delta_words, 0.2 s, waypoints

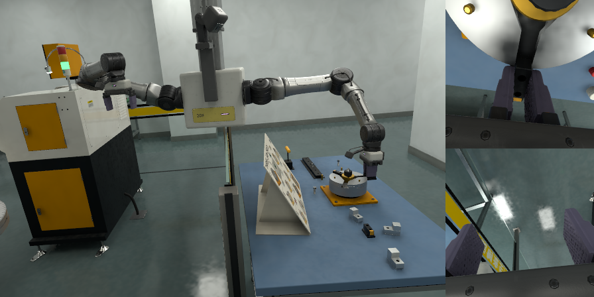R -429 165 1210, 0 100 0, -99 0 14, 94. L 580 529 1173, 0 100 0, 1 0 100, 16. Base. Camera 628, -3 30 95, 100 9 0

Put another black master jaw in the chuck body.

R up 1 L left 12 up 2 tipaway 0 close 16 B500500500
